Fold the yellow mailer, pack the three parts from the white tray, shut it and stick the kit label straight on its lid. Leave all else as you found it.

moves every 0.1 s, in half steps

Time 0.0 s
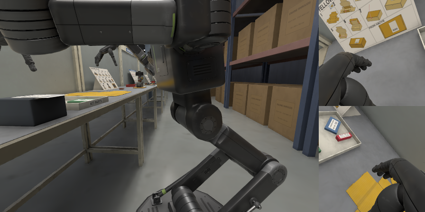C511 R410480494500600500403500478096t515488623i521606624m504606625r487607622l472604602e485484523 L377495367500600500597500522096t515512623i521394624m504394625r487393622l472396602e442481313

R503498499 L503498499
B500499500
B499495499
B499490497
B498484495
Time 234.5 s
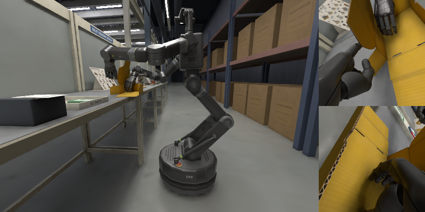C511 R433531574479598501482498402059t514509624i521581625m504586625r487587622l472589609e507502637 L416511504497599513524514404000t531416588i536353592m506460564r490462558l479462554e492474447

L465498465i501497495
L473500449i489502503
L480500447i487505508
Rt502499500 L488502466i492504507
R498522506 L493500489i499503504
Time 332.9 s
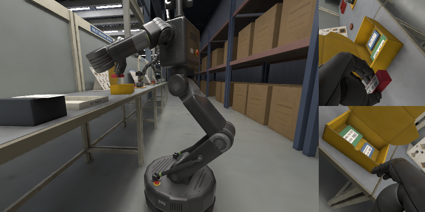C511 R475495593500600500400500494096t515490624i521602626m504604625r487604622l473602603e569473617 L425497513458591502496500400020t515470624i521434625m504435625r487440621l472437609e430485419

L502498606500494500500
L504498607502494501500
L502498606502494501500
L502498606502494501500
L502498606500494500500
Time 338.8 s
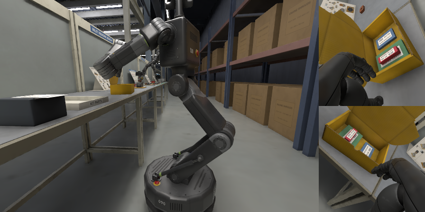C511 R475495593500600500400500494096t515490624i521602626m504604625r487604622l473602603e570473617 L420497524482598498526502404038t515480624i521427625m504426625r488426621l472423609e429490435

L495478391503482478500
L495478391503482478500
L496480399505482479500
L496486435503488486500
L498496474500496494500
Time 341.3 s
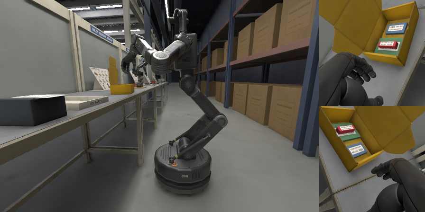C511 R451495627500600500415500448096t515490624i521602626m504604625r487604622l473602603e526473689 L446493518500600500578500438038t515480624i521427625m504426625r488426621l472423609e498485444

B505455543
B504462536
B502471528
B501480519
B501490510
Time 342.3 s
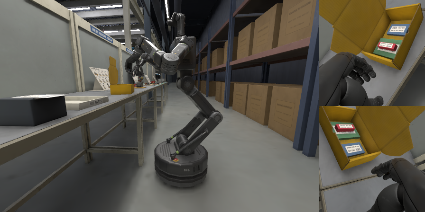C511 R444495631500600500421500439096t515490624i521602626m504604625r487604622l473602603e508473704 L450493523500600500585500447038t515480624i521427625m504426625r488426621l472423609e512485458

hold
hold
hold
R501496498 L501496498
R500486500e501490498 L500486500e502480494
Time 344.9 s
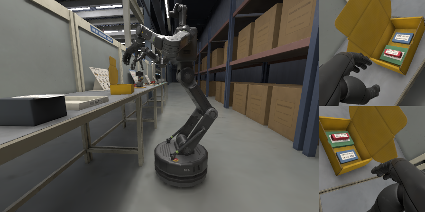C511 R444479632500600500421500439096t515490624i521602626m504604625r487604622l473602603e509457703 L450476523500600500585500447052t517457624i524391622m505389626r486390619l468395602e514463455

Li501485493m500483494r499485493l497492494
Li501488493m500484493r499485492l498493494
Li501490494m500484492r499486491l497493493
Li501491493m500485490r499487491l497492492
Li501492493m500487491r499491493l497492491
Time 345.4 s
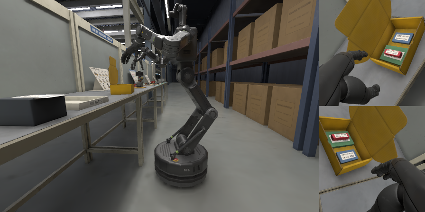C511 R444479632500600500421500439096t515490624i521602626m504604625r487604622l473602603e509457703 L450476523500600500585500447075t517457623i525371611m505363614r484366606l464383591e514463455

Rt501501500i500503499 Li501494494m500490493r499493495l498494494
Rt523515502i501509497m500505500r500501499 Li501491492r499495496
Rt551543493i503526487m500519497r499511496l498503498 Lt500498499i501490490m500495496r499496497
Rt558572475i504534479m500535489r498525489l495508495 Lt500500499m500495496r500496496
Rt531587456i504529479m500540480r496532483l491515489 Lt500501500i500496494r500497497
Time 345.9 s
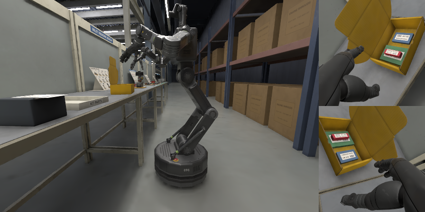C511 R444479632500600500421500439081t565528619i524625615m504623622r486616618l471604603e509457703 L450476523500600500585500447086t517456623i527359600m505351605r482357599l462376585e514463455

Rt492576456i503516485m501525485r496525484l490517485 Lt500501500i500495494m500496497l499499499
Rm501511491r497516487l492513486 Lt498501500m500498498
Rt484518490i501504495m500507493r499509491 Lt495501500i501496495
Rt491505499i501505494 Li500499499l500499498
R501504503500496500500t496502499m500504496r500502498 L497498509501498504500
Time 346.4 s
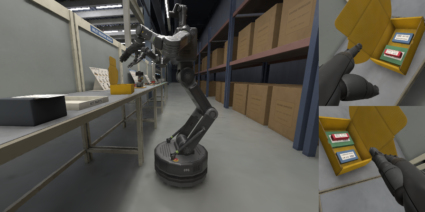C511 R444479632500600500421500439028t559602575i526639603m504652603r482645598l461620589e509457703 L450476523500600500585500447093t513459624i527354594m504347602r483356598l461376585e514463455

R501520509500484500500 L484496541505494516500t498501500i500501501l500498498
R501534515500474500500i500504495 L473494573509490528500
R500542519500468500500 L468494588512488534500i500501501
R499544521500468500500 L466494590513488536500i500501501l500501501
R500544519500468500500 L466494588513488536500
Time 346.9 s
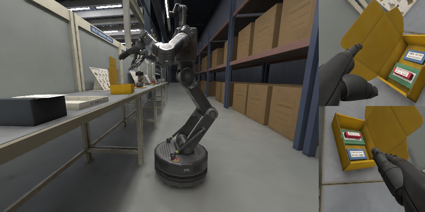C511 R443487635500600500436500423028t555604574i526641601m504653602r482645598l461620589e513457705 L442475540477597506586523455093t511460623i527356596m504347602r483355598l461375583e507472465

R501542517500468500500 L467494586511488535500i500501501
R499542516500468500500 L467494586511488535500
R499542516499468502500 L467496586513488536500
R501542517500468500500 L465496585513488536500
R499544508500470500500 L461496580511488535500
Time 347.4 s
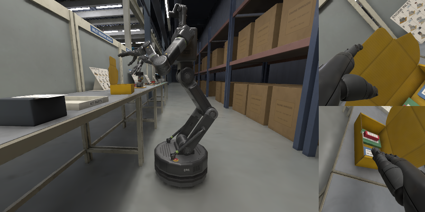C511 R443498640500600500460500408028t555604574i526641601m504653602r482645598l461620589e515460704 L432474563448584512578553468093t511460624i527357597m504347602r483355597l461376584e501487486

R496548488500476500500 L441494556506490532500
R490552461500486500500 L421496528504494525500
R486554441 L403492506502498520500e475488517
R486548436 L407492494501500515500e472480508
R491528459 L442494491
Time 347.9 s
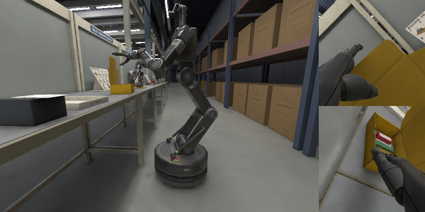C511 R440512631501600500471500404028t555604574i526641601m504653602r482645598l461620589e509470696 L411472571431572512567569473093t511460624i527357597m504347602r483355597l461376584e496488496

hold
L501494496
hold
hold
hold
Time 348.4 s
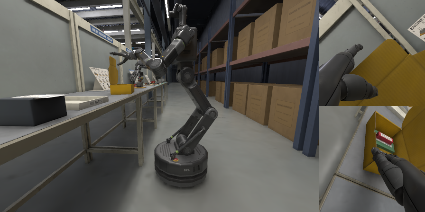C511 R440513630500600500471500404028t555604574i526641601m504653602r482645598l461620589e508471696 L409472571430571512566570473093t511460624i527357597m504347602r483355597l461376584e496488496

R499498496 L500498494
R500498494 L500498494
hold
L501498496
hold
hold
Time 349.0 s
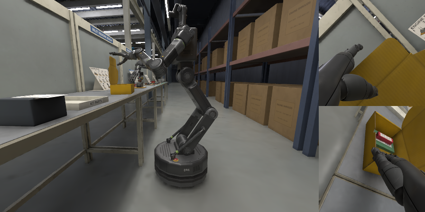C511 R440513629500600500471500404028t555604574i526641601m504653602r482645598l461620589e508471695 L408472570430571512566570473093t511460624i527357597m504347602r483355597l461376584e496488496

R504508495 L496502499499500502500
R504520493 L490506499
R505528491 L488510498501500503500
R503528492 L488508498501500504500
R503528492 L488508498
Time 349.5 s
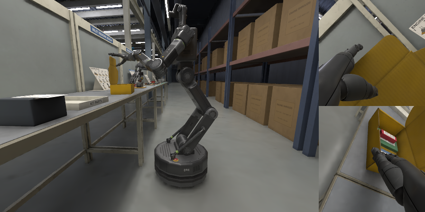C511 R440519628500600499471499404029t555604574i526641600m505655600r482645598l461620589e508473694 L405474570429569512565571473093t511460624i527357597m504347602r483355597l461376584e496488496

R503526492 L487508500501500504500
R504518495 L488514498500500506500
Ri501501498m499497503r500501499 L489522496501500511500
R503510499m499497504 L491522497500500519500
Ri501500498m499496505r500501499 L494520498499500527500
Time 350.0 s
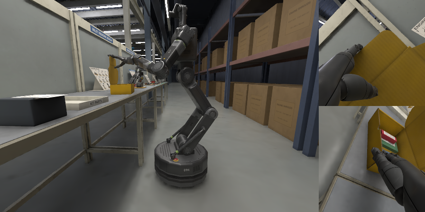C511 R440521627499600497471497404031t555604574i526644597m505656599r482646597l461620589e509474694 L402478570423563512559576473093t511460624i527357597m504347602r483355597l461376584e499491498

Ri501500498r500499500 L503518499499500527500
Ri501500498 L513518498499500523500
Ri502500498m499495505r500500499 L523516499i500501502l500501501
Ri502500497m499495506r501499500 L528518499i501503503l499503503e528514497
Rm500494506r501499501 L526520498i501506506l498503503
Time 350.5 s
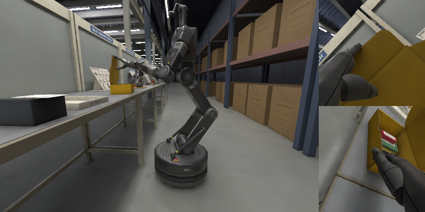C511 R440521627499600497471497404031t555604574i527644596m504655599r482645596l460620589e509474694 L407481571414550512545585472094t511460624i526354594m504347602r483355597l461376584e509499502

Ri502499499m500494507r501500500 L526526498499500496500i502505505l498505504
Ri501500497 L526532498501500492500i502508508l498505505
Ri500499500 L527540496499498489500i502509510l499507507
Ri499499502m500493508 L525554496500498487500i503508509m500501501r500500501l500505506
Ri499499503m500492509 L522572497501500485500i504506508m500501502r500502503l500504505
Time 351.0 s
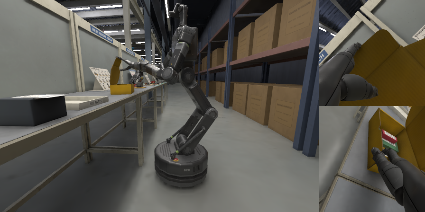C511 R441521627499600498470497405031t555604574i527643595m503656599r482646596l460620588e509474693 L416485571415552512547584472095t511460623i527354593m504346601r482353595l459376583e515501501

Ri499500503 L508588494500500487500i504506508m500502503l501503505
Ri499500501m501491510r502500501 L493580496501498498500i503507508r500505506l502503505e536520518
Ri499498503m501491510 L484564497499498508500i501507508m500501500r500501501l502502504
Ri499499502r501498503 L478558497499500515500i499502503m500499499r500499498l502502502e527518539
Rm500491510 L472550497499500515500i497498497r500498497l500496495e504506527
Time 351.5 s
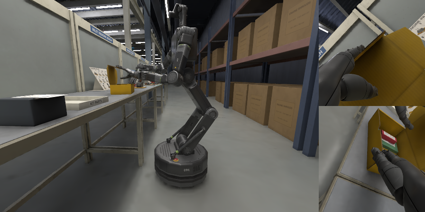C511 R440521626498600497471497404030t555604574i528643597m504655601r482645597l460621588e509474694 L413502571413547512543586472092t511460624i529358599m504347602r482357599l461380588e525507507

Ri498500501m500491510 L472540497499500510500i495495494m500499499l499496495e487498513
Ri498500500m500490510 L491510497498500499500i494495494r500499499l498497495
Ri498501499m500491509 L514482496500498487500i495495494l500500499e515504501
Ri498499501m500491509 L530460498503498478500i497496494l500501501e503496478
Rm500491509 L530450498503500473500i502496494l501503504e472482451
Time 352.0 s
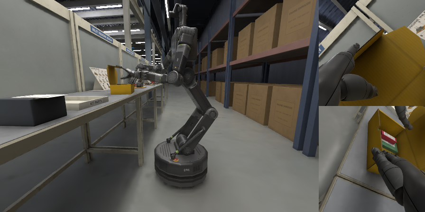C511 R440521626498600497471496404030t555604574i526644597m504654601r482644598l460621588e509474694 L415500571416553511548583473096t511460624i522351589m504346602r482355597l461376583e525506507

Ri499500500 L528444499501500471500i504503503l500504506e451472446
Ri499501499 L521440501501500471500i504504506l499505506
Rr502500500 L516436501501502473500i502506507l499505505
R503506505i500499500l500502497 L513436500502502475500i501503504l498503503
R504496506i501500499 L523440501503500478500l498499498
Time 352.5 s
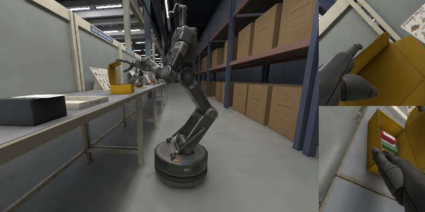C511 R440521626499600497471497404030t555604574i526644596m505653602r483645598l461621588e509474694 L421485571430570512566570473093t511460624i527356596m504346602r482355598l460381590e512499497

R503474509i501500500m499491509 L547454503502500482500l501496496
R503452511i501500501 L569466502501500485500l502496496e498496499
R501438511m499495505r499500500 L577472503500500487500l502497497
R502444507i500499501m500502498 L567476501500500487500
R501468503m500507493 L539486498
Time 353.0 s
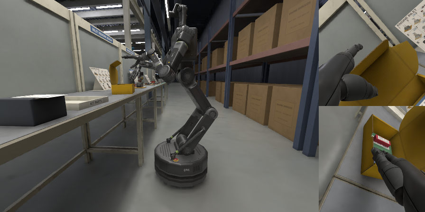C511 R440510629500600500471500404026t555604574i527643598m504646609r483644598l461621588e508470696 L437478572439579513574562474093t511460624i527356596m504346602r482355598l461377585e510498498

R500488500m500508492r499500499
Ri500499500 L499500497
hold
Ri500499500
Ri500504495
L503498499
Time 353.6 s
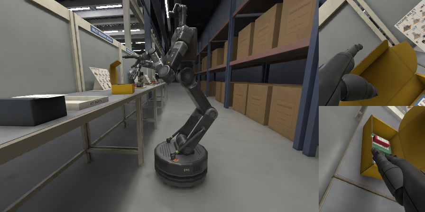C511 R440509629500600500471500404027t555604574i526638603m504653602r482644597l461621588e508469696 L437478572440579513575561474093t511460624i527356596m504346602r482355598l461377585e510498499

L502498501
hold
Ri501503496
hold
Ri500499500
Ri500503496
Lt504500501
Lt528490498
